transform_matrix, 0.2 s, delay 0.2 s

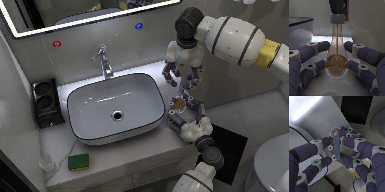R 911 -108 935, 0 0 -100, -61 -79 0, 28, tips 29 -27 234, 29 27 234, -29 27 234, -29 -27 234. L 905 -108 754, 100 2 -8, 2 -100 0, 33, tips 29 30 233, 29 -29 233, -29 -41 233, -29 42 233. Camera 144 326 2032, 55 -18 -81, -34 -94 -3
right matrix: 0.790 -0.613 0.002 0.911 -0.613 -0.790 0.002 -0.108 0.000 -0.003 -1.000 0.935; gripper: 0.028; thumb: 0.029 -0.027 0.234; index: 0.029 0.027 0.234; middle: -0.029 0.027 0.234; ring: -0.029 -0.027 0.234
left matrix: 0.082 0.019 0.996 0.905 0.001 -1.000 0.019 -0.108 0.997 -0.001 -0.082 0.754; gripper: 0.033; thumb: 0.029 0.030 0.233; index: 0.029 -0.029 0.233; middle: -0.029 -0.041 0.233; ring: -0.029 0.042 0.233

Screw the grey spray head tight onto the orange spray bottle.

right matrix: 0.800 -0.600 0.002 0.911 -0.600 -0.800 0.002 -0.108 0.000 -0.003 -1.000 0.903; gripper: 0.029; middle: -0.029 0.028 0.234; ring: -0.029 -0.028 0.234
left matrix: 0.085 0.016 0.996 0.905 -0.002 -1.000 0.017 -0.108 0.996 -0.003 -0.085 0.751; gripper: 0.019; thumb: 0.029 0.009 0.225; index: 0.029 0.000 0.221; middle: -0.029 -0.013 0.225; ring: -0.029 0.015 0.224
